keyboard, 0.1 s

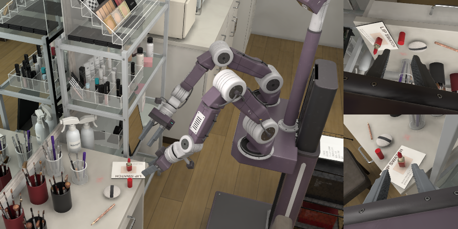R -52 1184 1416, -55 63 -54, -70 0 72, 46. L -30 1164 1218, -59 76 27, -43 -1 -90, 46. Camera 1307, 3 59 81, 100 -5 0

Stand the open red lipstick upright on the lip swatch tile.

esc
